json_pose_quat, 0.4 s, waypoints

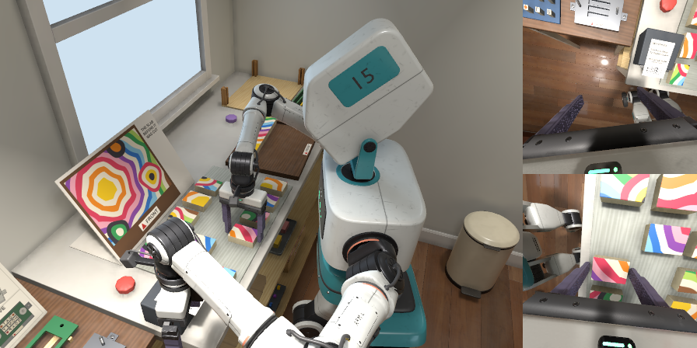R 354 -94 895, 0 0 -100, 95 -31 0, 94. L 419 340 1052, 0 0 -100, 0 -100 0, 128. Base. Camera 244 796 1805, 5 -79 -61, -100 -7 1
{"right": {"position": [0.354, -0.094, 0.895], "rotation": [0.000, -0.809, -0.588, 0.001], "gripper": 0.094}, "left": {"position": [0.419, 0.340, 1.052], "rotation": [0.000, 1.000, 0.001, 0.000], "gripper": 0.128}, "base": [0.000, 0.000, 0.000]}

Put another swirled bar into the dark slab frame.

{"right": {"position": [0.354, -0.094, 0.898], "rotation": [0.000, -0.809, -0.588, 0.000], "gripper": 0.071}}
